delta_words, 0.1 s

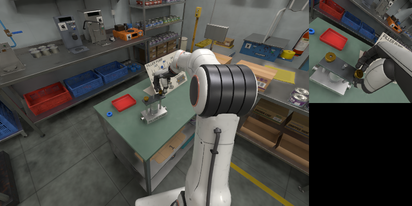R 43 540 710, 0 100 0, -53 0 84, 31, tips 21 41 177, 34 93 178, 9 92 178, -14 57 94, -31 56 85. Base. Head -13 42. Camera 743, 0 67 74, 100 0 0

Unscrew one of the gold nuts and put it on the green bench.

R right 1 tipaway 0 close 4t500503500i500496499m500498500r500500500l500500500 B500500500 E500500
